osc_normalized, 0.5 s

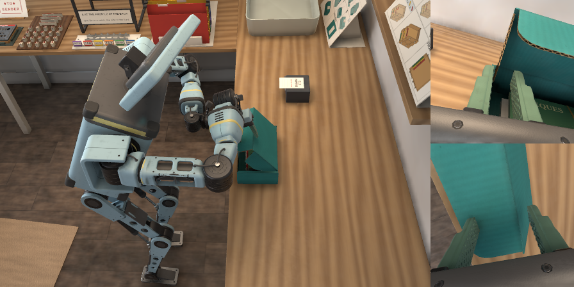R 481 38 970, 37 0 -93, 93 2 37, 60. L 449 205 891, 100 6 0, 6 -100 3, 22. Base. Camera 522 -1133 2265, -10 66 -75, 100 7 -7

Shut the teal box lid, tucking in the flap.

[0.000, 0.000, 0.000, 0.000, 0.000, 0.000, -0.10, 0.001, 0.434, 0.113, -0.008, 0.280, -0.017, -0.46, 0.000, 0.000, 0.000]
